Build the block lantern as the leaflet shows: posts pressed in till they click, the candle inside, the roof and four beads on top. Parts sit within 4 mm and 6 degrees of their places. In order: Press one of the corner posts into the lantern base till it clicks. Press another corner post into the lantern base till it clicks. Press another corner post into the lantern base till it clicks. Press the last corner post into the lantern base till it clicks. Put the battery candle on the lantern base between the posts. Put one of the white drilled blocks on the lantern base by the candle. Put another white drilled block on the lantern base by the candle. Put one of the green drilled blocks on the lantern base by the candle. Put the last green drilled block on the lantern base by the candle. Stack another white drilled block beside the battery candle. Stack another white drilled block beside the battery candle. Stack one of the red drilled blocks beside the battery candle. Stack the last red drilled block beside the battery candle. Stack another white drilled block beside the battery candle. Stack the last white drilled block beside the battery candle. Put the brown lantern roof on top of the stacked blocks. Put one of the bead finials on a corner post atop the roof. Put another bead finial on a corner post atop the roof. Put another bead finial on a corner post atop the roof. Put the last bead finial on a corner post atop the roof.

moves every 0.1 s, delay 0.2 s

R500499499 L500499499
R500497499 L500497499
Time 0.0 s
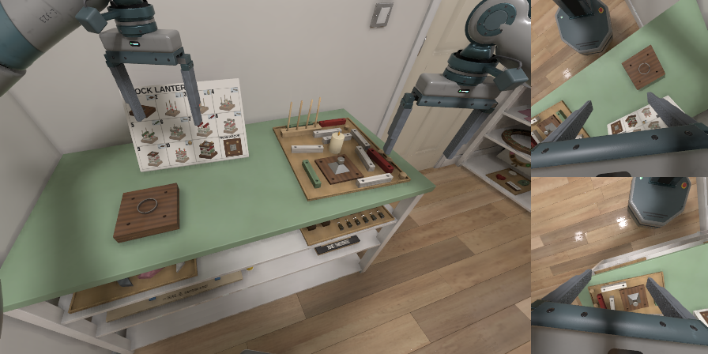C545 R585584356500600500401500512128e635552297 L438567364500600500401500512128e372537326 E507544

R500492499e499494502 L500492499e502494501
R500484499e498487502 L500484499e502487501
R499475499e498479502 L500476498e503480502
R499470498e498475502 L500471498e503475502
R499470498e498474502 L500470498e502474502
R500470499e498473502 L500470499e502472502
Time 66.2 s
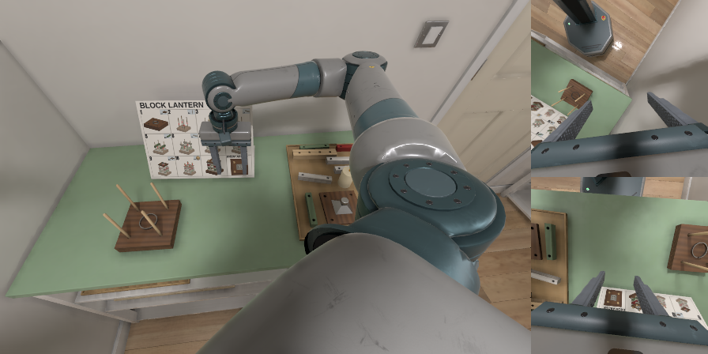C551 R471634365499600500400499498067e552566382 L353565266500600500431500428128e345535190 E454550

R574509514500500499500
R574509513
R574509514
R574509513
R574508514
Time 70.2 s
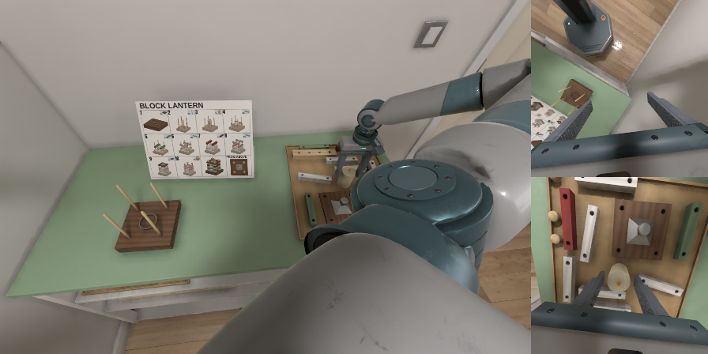C551 R572664387500600500400500499067e620544339 L352566266500600500431500428128e344535190 E454550

R500499499500500500460
R500499499500500500460
R500499498500500500490
R500499498500500500490
R500499498500500500490
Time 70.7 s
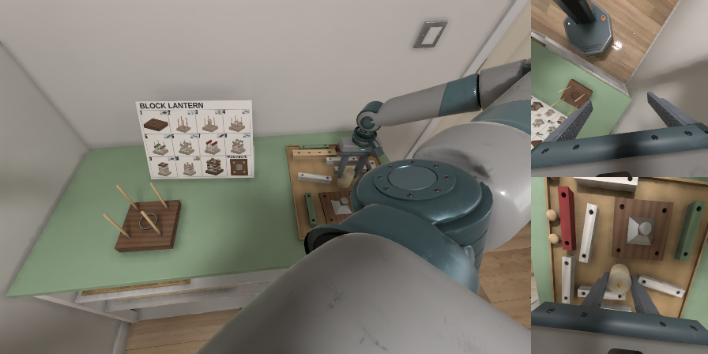C551 R572665387500600500400500499048e619544340 L352566266500600500431500428128e344535190 E454550

hold
hold
R500499499
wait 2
R500489499
R498478499e507498490
R491463497
R480455494
R463457488
R447465484
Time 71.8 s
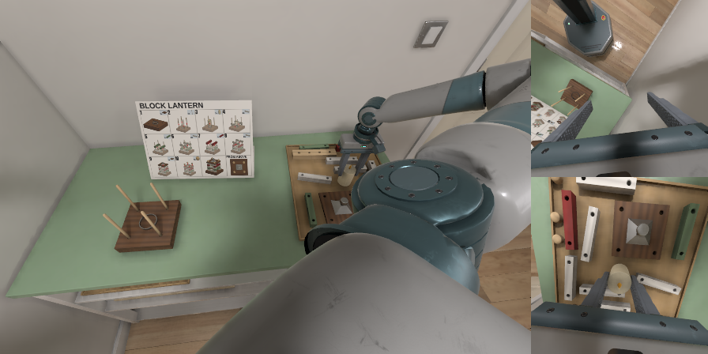C551 R571660387500600500400500499048e621543337 L352566266500600500431500428128e344535190 E454550

R436472481
R431476480
R430477480
R429477480
R429477479
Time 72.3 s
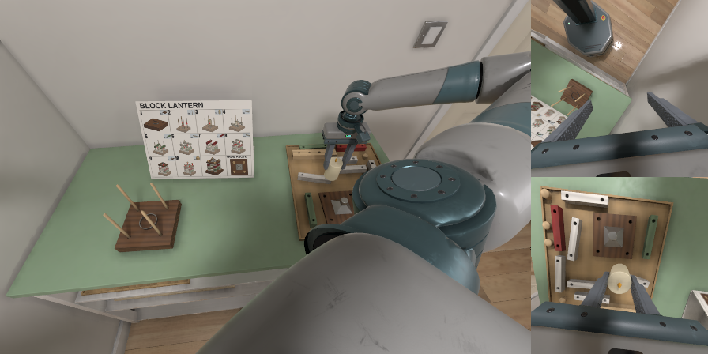C551 R552646381501600500400501499048e618544341 L352565266500600500431500428128e344535191 E454550

R429477479
R429477479
R429477480
R429477479e441519546
R429477480e435516544
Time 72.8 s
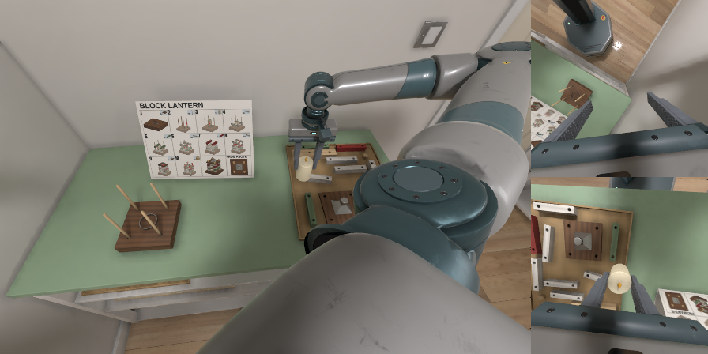C551 R524637374501600500400501499048e605552357 L353565266500600500431500428128e344535190 E454550

R429477479e430513542
R430477480e426513538
R429477479e421512534
R429478479e420508530
R429480479e417505525
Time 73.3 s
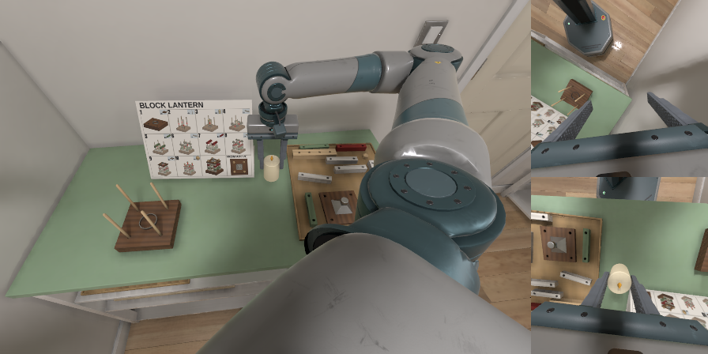C551 R496629366501600500400501499048e580559373 L353565266500600500431500428128e344535190 E454550

R428481479e415503520
R428482479e417500515
R428485479
R427487478
R427490478
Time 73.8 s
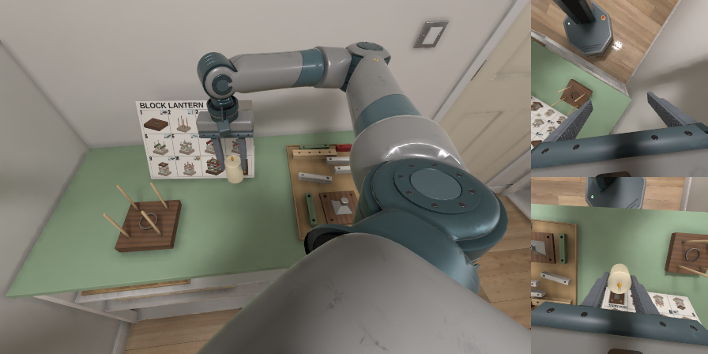C551 R468621358501600500400501499048e548561383 L353565266500600500431500428128e345535190 E454550

R426492479
R427494479
R427496479
R427498479
R427499479
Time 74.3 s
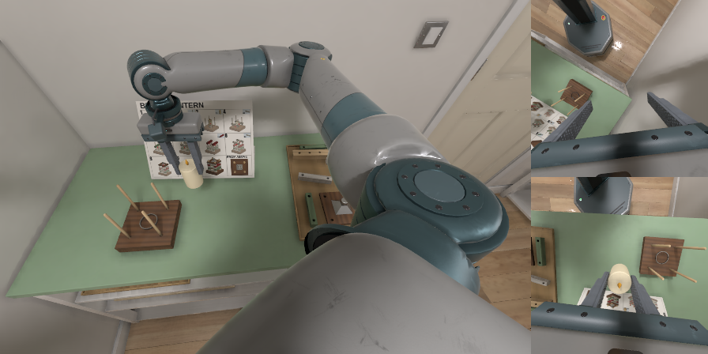C551 R439618350501600499400501499048e516561383 L353566266500600500431500428128e345535190 E454550

R428499479e430496474
R433499481
R440499483
R454499487
R468499491
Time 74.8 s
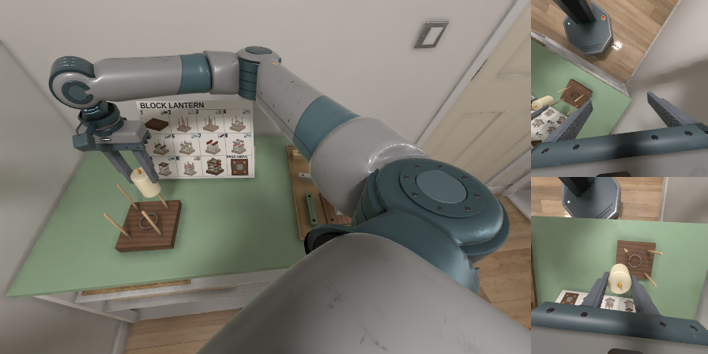C551 R410617342502600499400502499048e488560374 L353566266500600500431500428128e345535190 E454550

R483499496
hold
hold
hold
hold
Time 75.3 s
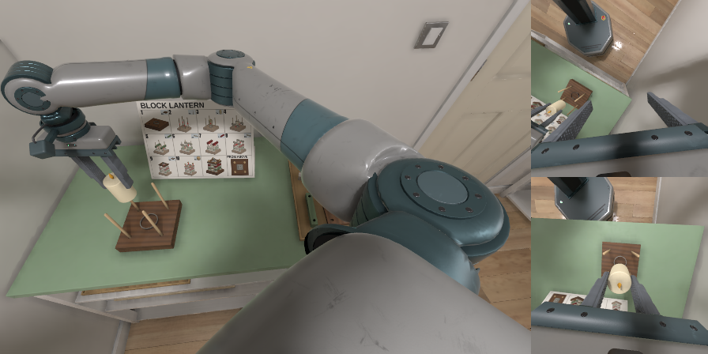C551 R397618338501600500400501499048e476560368 L353566266500600500431500428128e345535190 E454550

R501499499
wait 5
R502499500
R503499501
hold
hold
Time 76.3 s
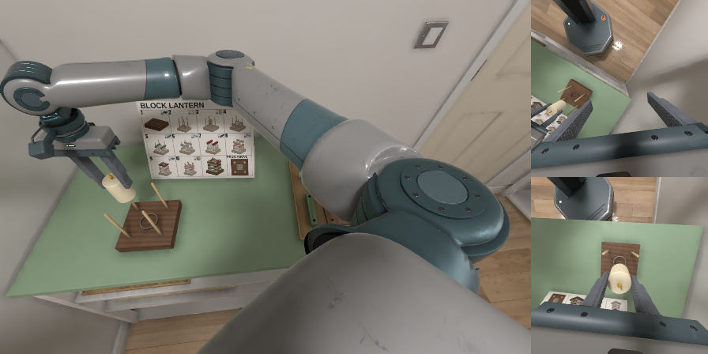C551 R397618338501600500400501499048e476560367 L353566266500600500431500428128e345535190 E454550

hold
R502499500
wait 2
R502508500
R501518500501499501500
R501532500
R502543500
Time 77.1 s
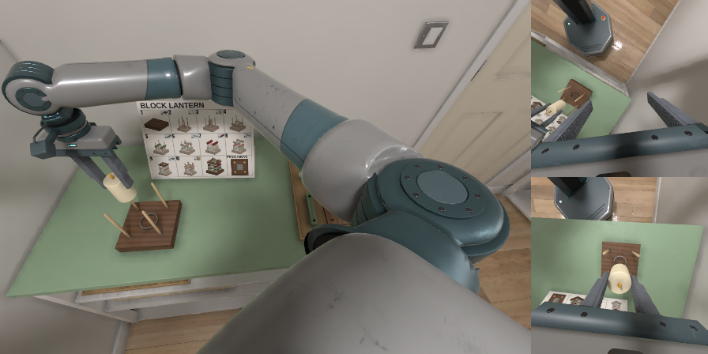C551 R397618338501600500400501499048e476560368 L353566266500600500431500428128e345535190 E454550

R502552500
R502558500e502531496
R502556500
R502551500
R502540499
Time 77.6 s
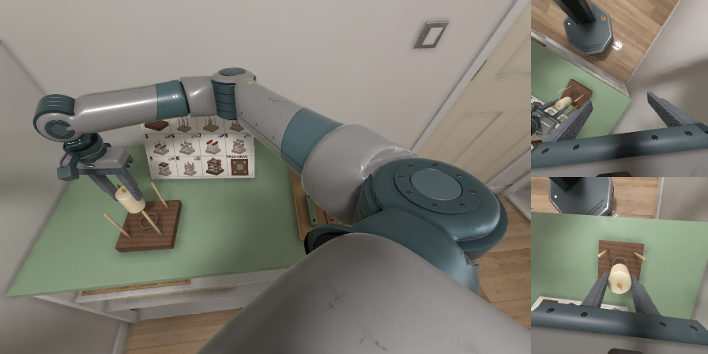C551 R397635338500600500400500498048e477570367 L353566266500600500431500428128e345535190 E454550

R502529500
R502517500
hold
hold
hold
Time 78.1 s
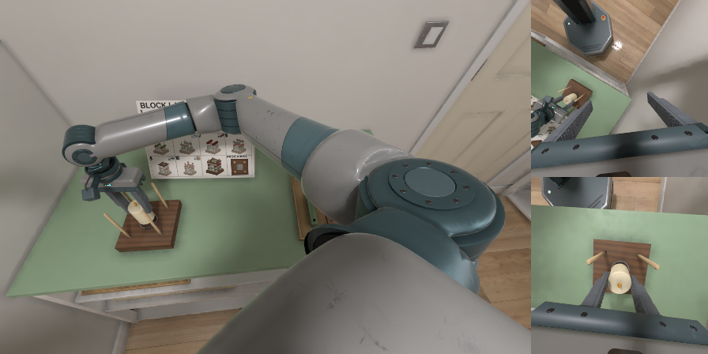C551 R397651339500600501400500498048e478578365 L353565266500600500431500428128e345535190 E454550

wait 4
R500503499
R499508499
R500511499
R500511500
R501510500
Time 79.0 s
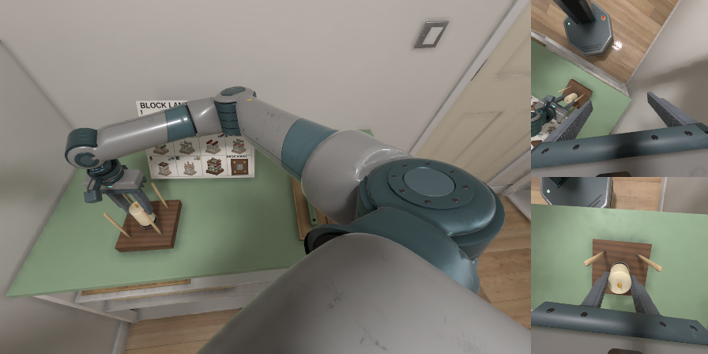C551 R397652338500600501400500498048e478579365 L353565266500600500431500428128e345535190 E454550

R501509500
hold
hold
hold
hold
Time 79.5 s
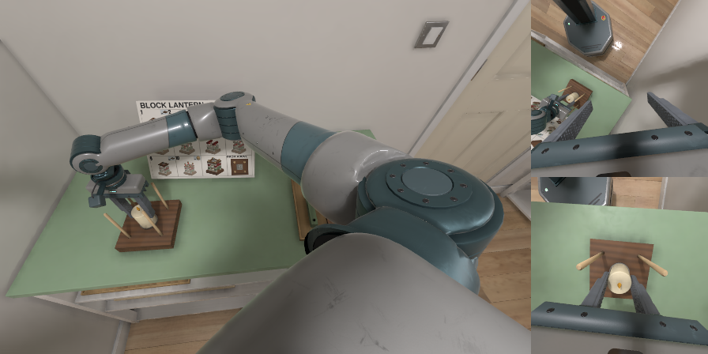C551 R397657338500600501400500498048e478582364 L353565266500600500431500428128e345535190 E454550

hold
hold
hold
R502500500499500500515
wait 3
R501493500
R501484500
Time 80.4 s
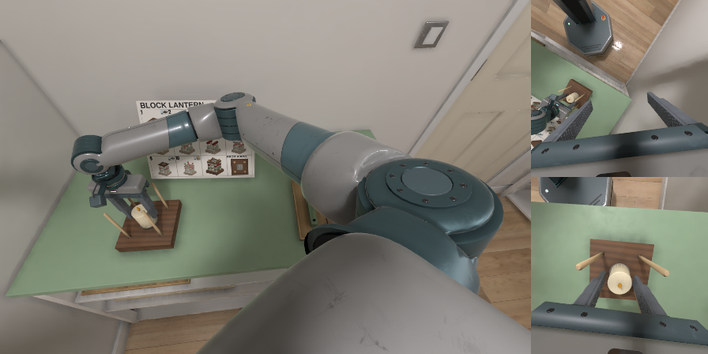C551 R397657338500600500400500498063e478582364 L353565266500600500431500428128e345535190 E454550

R501469500e496482503
R501454500e496474505
R501441500e496467506
R502432500500498500500e496463506
R513439504500494500471
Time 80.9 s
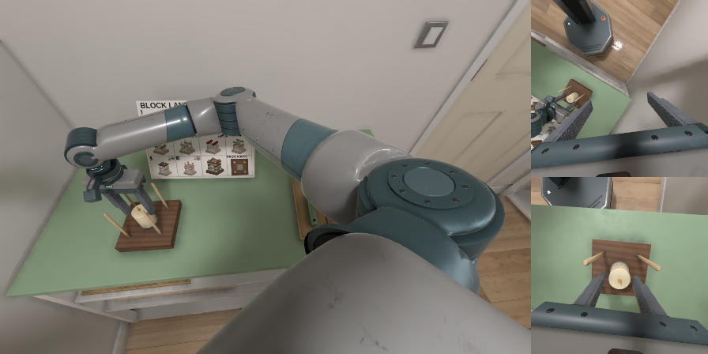C551 R397650338500600500400500498063e478578365 L353566266500600500431500428128e345535190 E454550

R532460511500488500500
R550483518500484500500
R563501523500481499500
R568511525500481499500
R569516525500481499500
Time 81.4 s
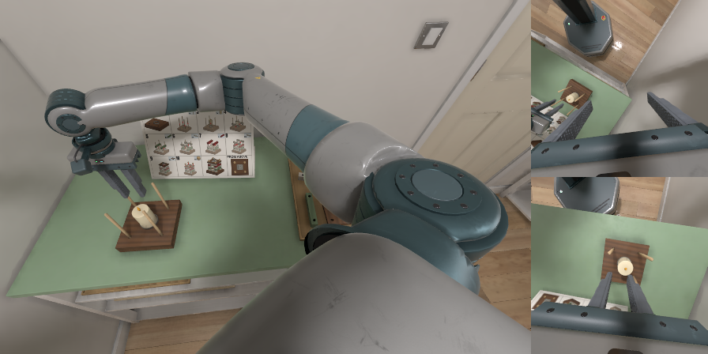C551 R404631341499600500401500488034e484567372 L353566266500600500431500428128e345535190 E454550

R569517525499481499500e567504520
R570517525499481499500
R570517525499481499500
R570517525500481499500
R570517525500481499500
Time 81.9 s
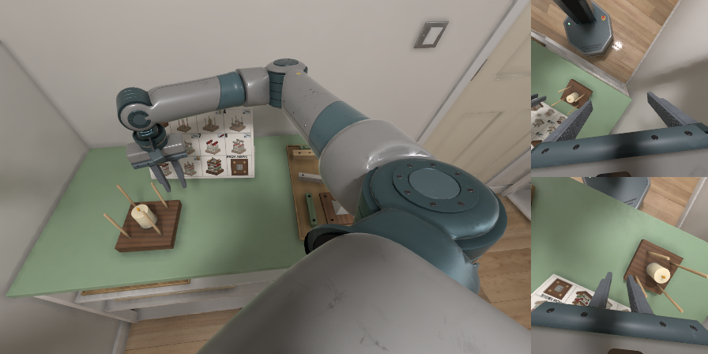C551 R430636351500600500407500463034e510569381 L353566266500600500431500428128e345535190 E454550

R570517524500482500500
R570517524500482500500
R570516524500482500500
R570516525500481499500e569493491
R569516525500481499500e567490488
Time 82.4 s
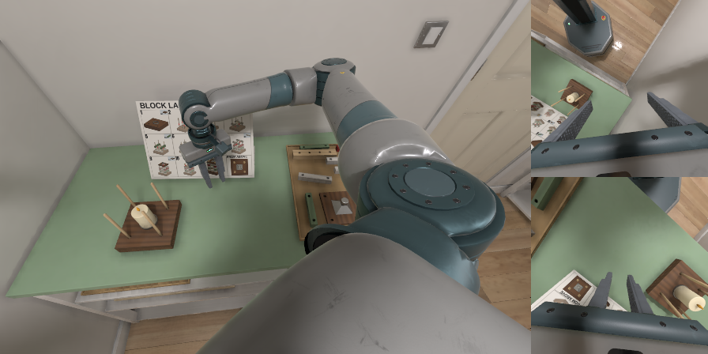C551 R457643361500600500420500440034e539570383 L353566266500600500431500428128e345535190 E454550

R569517525500481499500
R569517524500481499500
R569516524500481500500
R569516524500481500500
R569516525500481500500
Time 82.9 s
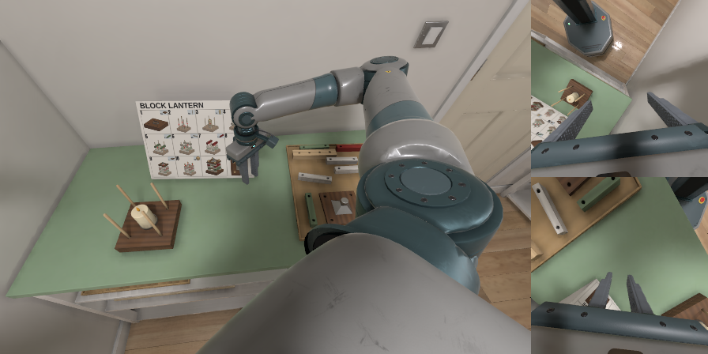C551 R484650372500600500438500422034e567567378 L353566266500600500431500428128e344535190 E454550

R569517525500481500500
R569516525501481500500
R569516525501482500500
R566515523501482500500
R561514521501484499500
